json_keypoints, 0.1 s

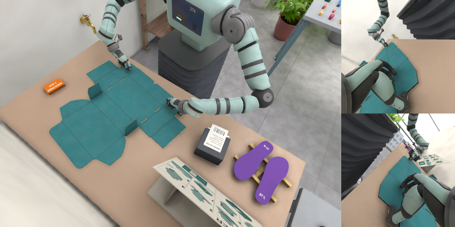R 354 -190 803, 1 13 -99, 4 99 13, 33, tips 13 7 91, 13 68 91, 5 37 63. L 357 191 803, 0 -13 -99, -3 99 -13, 32, tips 12 -7 91, 13 -68 91, 5 -37 63. Base. Camera 785 511 1645, -41 -32 -86, -69 72 6
{"right": {"points": [352.9, -205.7, 921.8, 352.6, -216.0, 799.3, 354.6, -163.9, 806.2], "thumb": [12.6, 7.3, 91.1], "index": [13.0, 68.5, 91.1], "middle": [5.1, 36.6, 62.9]}, "left": {"points": [356.7, 206.6, 921.7, 356.6, 216.8, 799.3, 358.0, 164.8, 806.2], "thumb": [12.4, -7.4, 91.2], "index": [13.0, -68.3, 91.1], "middle": [5.2, -36.6, 62.8]}, "base": [0.0, 0.0, 0.000]}

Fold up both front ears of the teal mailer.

{"right": {"points": [353.1, -203.6, 920.0, 352.6, -211.1, 797.7, 354.5, -163.0, 804.5], "thumb": [13.6, 11.3, 90.1], "index": [13.0, 68.9, 91.3], "middle": [5.4, 37.1, 62.3]}, "left": {"points": [356.9, 204.0, 919.3, 356.5, 211.4, 797.1, 357.8, 162.9, 804.0], "thumb": [13.4, -10.8, 90.1], "index": [12.7, -68.4, 91.2], "middle": [5.0, -36.9, 62.3]}, "base": [0.0, 0.1, 0.000]}
